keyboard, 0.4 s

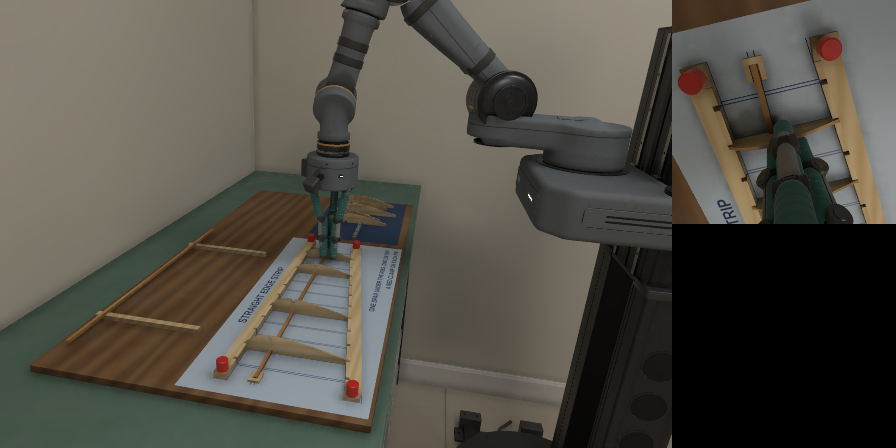R 2 388 922, 0 100 0, 95 0 32, 7. Base. Camera 1224, 1 34 94, 100 -4 0

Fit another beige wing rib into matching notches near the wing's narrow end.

> f2 z11
